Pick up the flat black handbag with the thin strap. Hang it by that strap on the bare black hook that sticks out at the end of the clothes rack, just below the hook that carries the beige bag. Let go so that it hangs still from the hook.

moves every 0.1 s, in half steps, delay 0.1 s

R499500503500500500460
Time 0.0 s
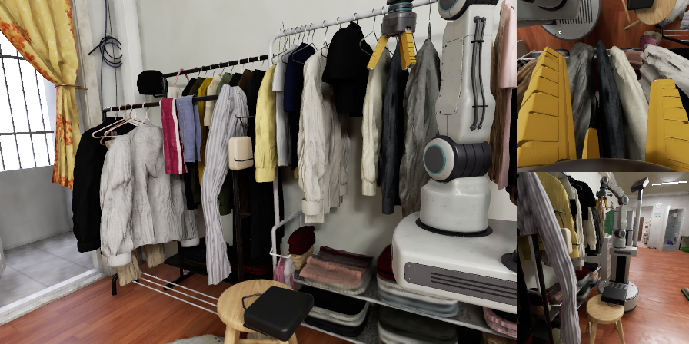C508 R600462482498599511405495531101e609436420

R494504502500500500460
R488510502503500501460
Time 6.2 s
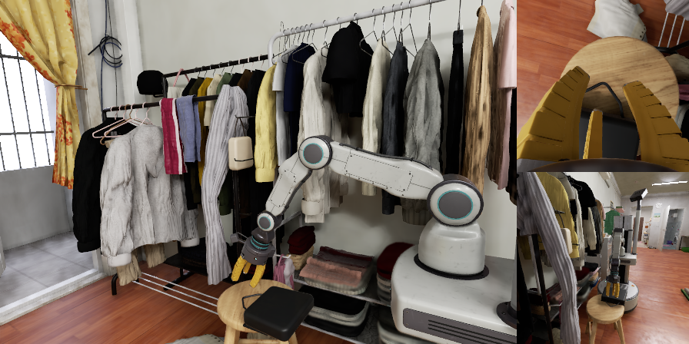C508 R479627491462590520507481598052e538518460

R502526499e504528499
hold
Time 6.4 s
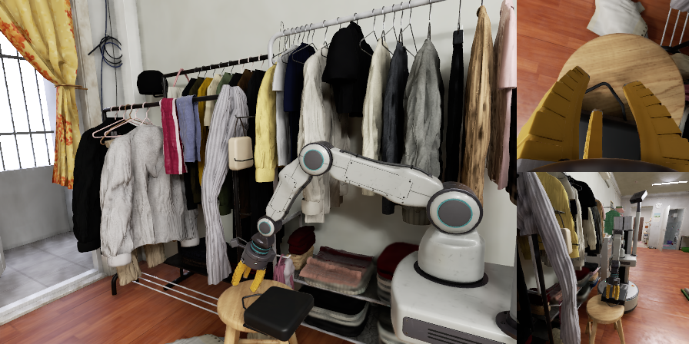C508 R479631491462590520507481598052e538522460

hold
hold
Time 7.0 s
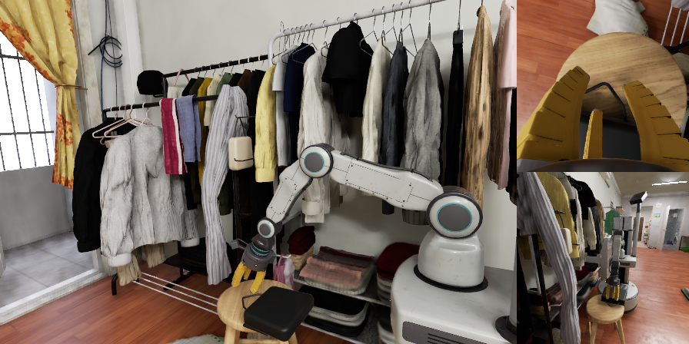C508 R479631491462590520507481598052e539524460

R495506504499500496500
R493514509495500491500
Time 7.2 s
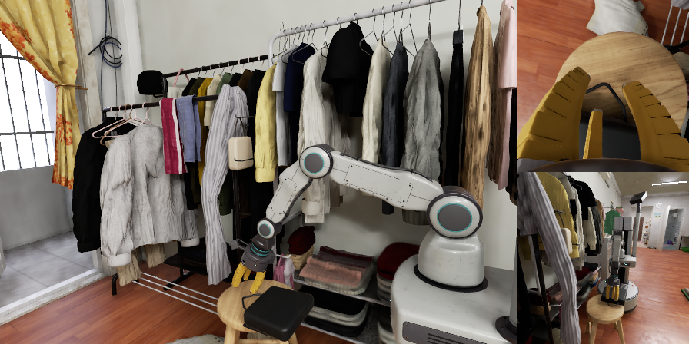C508 R479632492462590520507481598047e539524460

R490524514493502488500
R490534514493502488500
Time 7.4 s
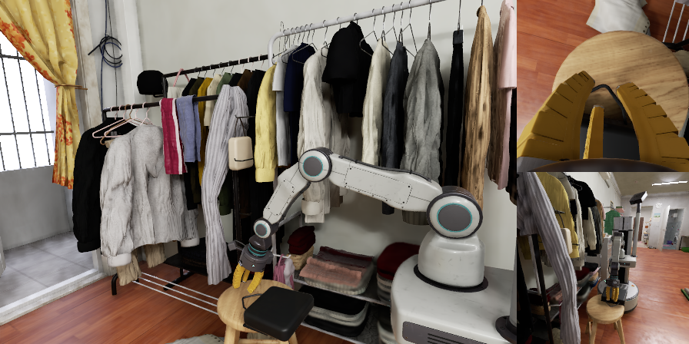C508 R478635493467593518507484598032e537529461

R490540512494502489500
R493538509495500491500
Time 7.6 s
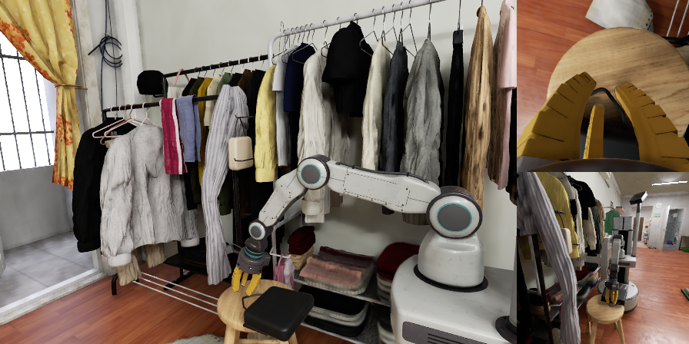C508 R476639495471594516507486599032e536535462

R498532505495500493500
R501526502
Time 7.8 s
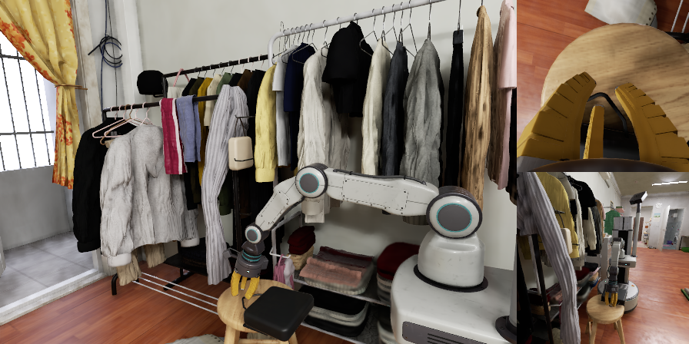C508 R476643495474596514506487599032e535540463

R500526500499500498468
R500522500499500498500
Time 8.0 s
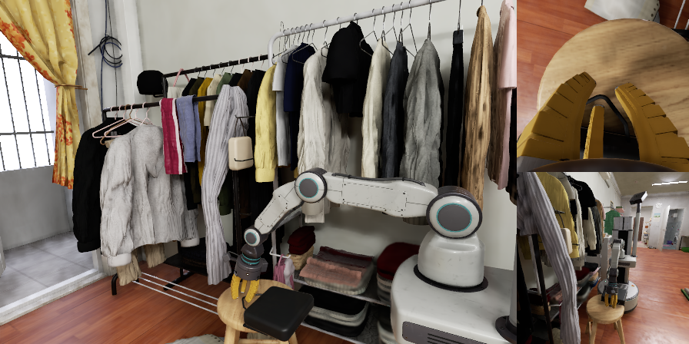C508 R476645495475596514506487599032e535541463

R500518500
R500510500
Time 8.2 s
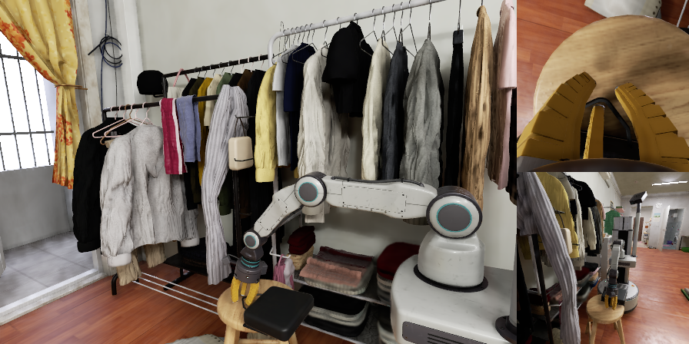C508 R476648495476596513506488599030e535545463

R500504500500500500500
R500500500
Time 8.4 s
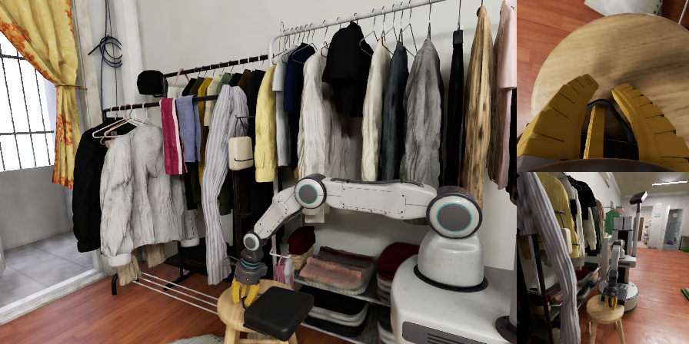C508 R476648495476596513506488599016e535546463

R502502499
hold
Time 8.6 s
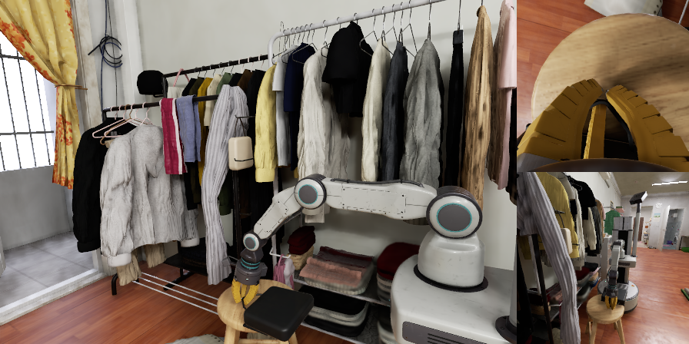C508 R476648495475596513506488599005e535546463

R503502501
R501502502
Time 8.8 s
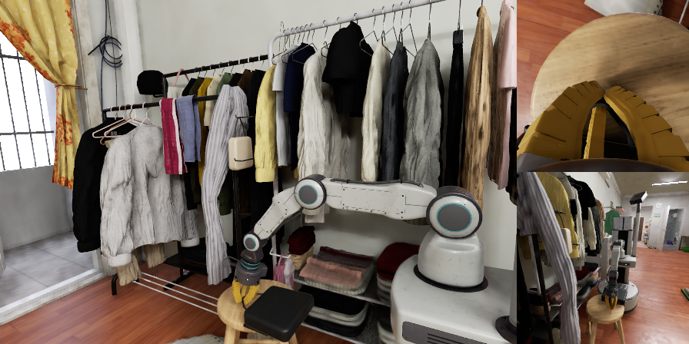C508 R476649495476596513506488599002e535546463

hold
hold
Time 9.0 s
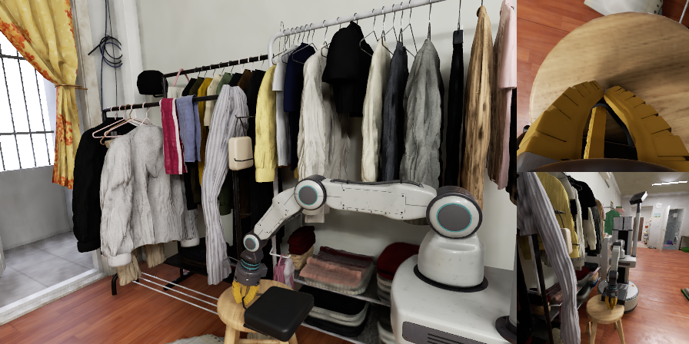C508 R476649495476596513506488599001e535547463

hold
R502492499
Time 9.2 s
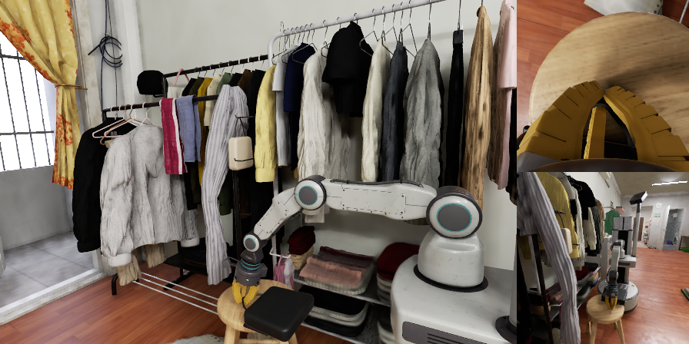C508 R476649495476596513506488599001e535547463

R502486499501500502500
R501480497
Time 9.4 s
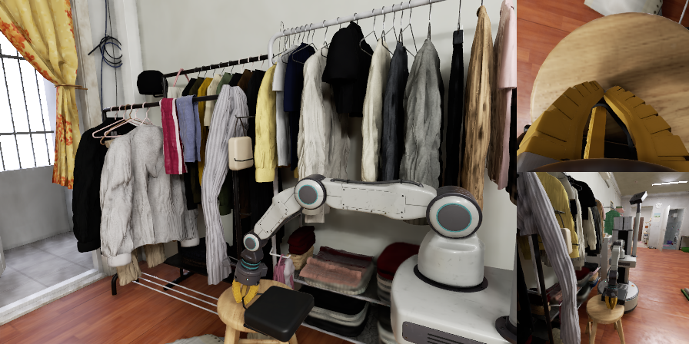C508 R476648495475596514506488599001e535545463

R503474497501500502500
R507464495502500506500
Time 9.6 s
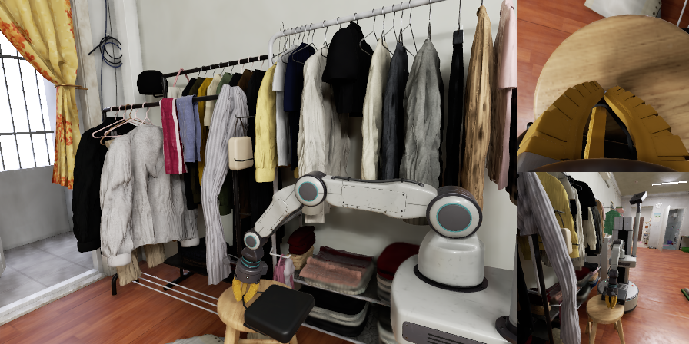C508 R476645495475596514506487599001e535542463

R508460497504500505500
R506474498
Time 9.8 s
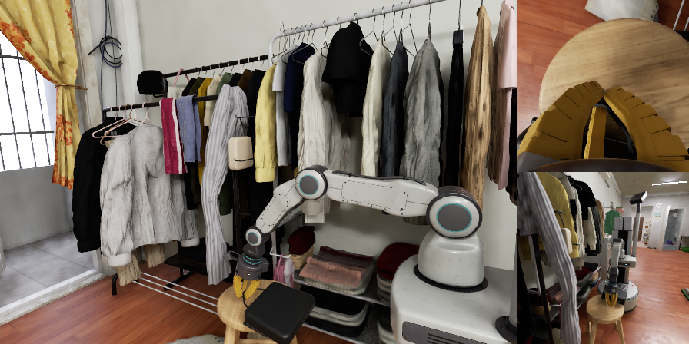C508 R477642494473595515507486599001e535539463

hold
R500500500500500500500
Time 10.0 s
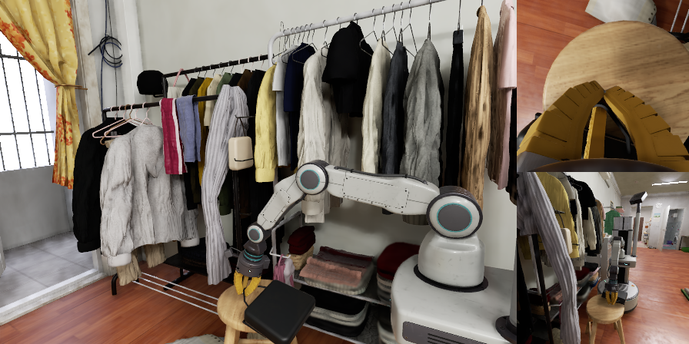C508 R477640494472595515506486599001e536536462

hold
hold
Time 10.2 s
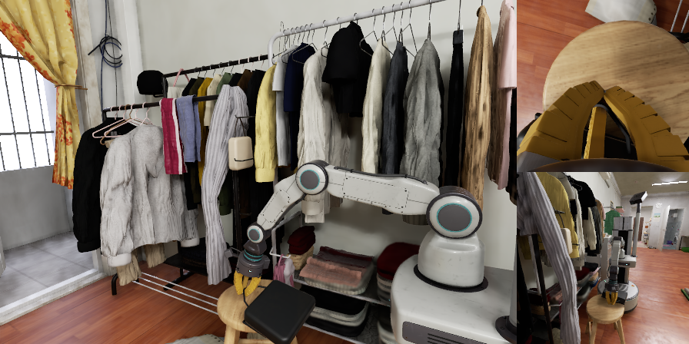C508 R477640494472595515506486599001e536536462

R502494499
R504486499501500502500
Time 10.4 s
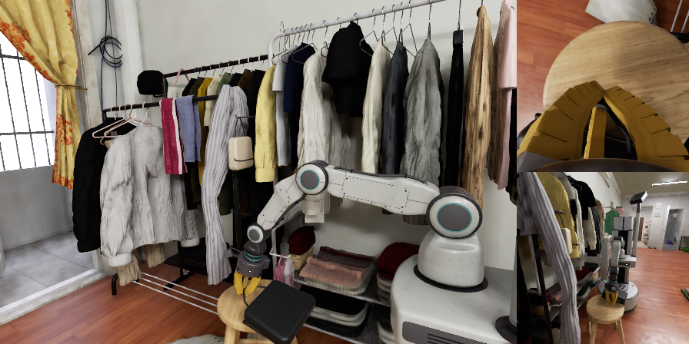C508 R477640494472595515506486599001e536535462

R506476498501500504500
R508466497502500506500
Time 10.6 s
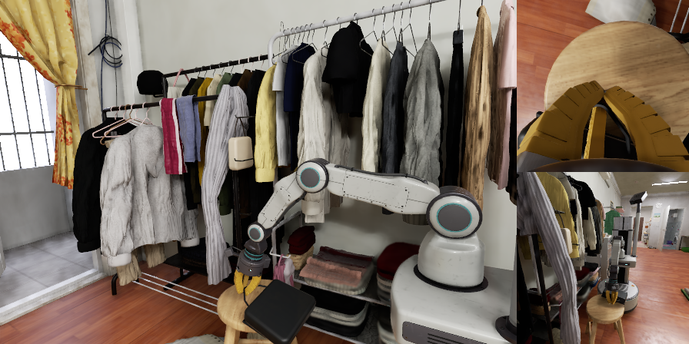C508 R478638494471594516507486599001e537532462

R514458493505500507500
R519450489505498507500
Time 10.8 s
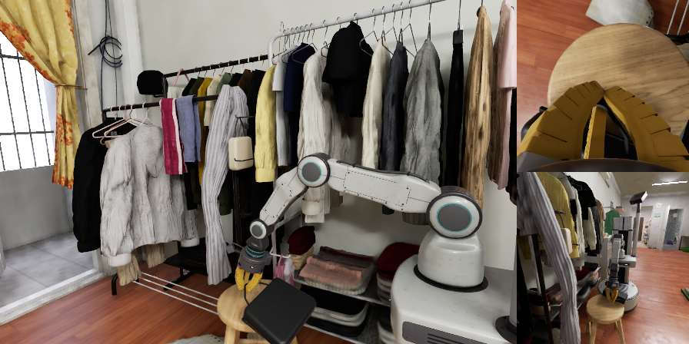C508 R479633493469593517507484599001e538527461

R525442487505498507500
R528434483505500509500
